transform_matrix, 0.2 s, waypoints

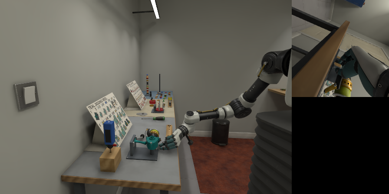R 513 -339 826, 94 -10 -32, 11 99 1, 7, tips 15 31 124, 16 62 125, 6 44 75, -10 40 66, -22 39 60. Base. Camera 699 507 1300, -12 -97 -21, -99 12 -2
matrix: -0.321 0.105 0.941 0.513 0.044 0.994 -0.097 -0.339 -0.946 0.010 -0.324 0.826; gripper: 0.007; thumb: 0.015 0.031 0.124; index: 0.016 0.062 0.125; middle: 0.006 0.044 0.075; ring: -0.010 0.040 0.066; little: -0.022 0.039 0.060
base: 0.000 0.000 0.000

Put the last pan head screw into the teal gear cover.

matrix: -0.321 0.106 0.941 0.529 0.044 0.994 -0.097 -0.340 -0.946 0.010 -0.324 0.818; gripper: 0.008; thumb: 0.015 0.030 0.125; index: 0.015 0.063 0.126; middle: 0.007 0.044 0.074; little: -0.021 0.039 0.060
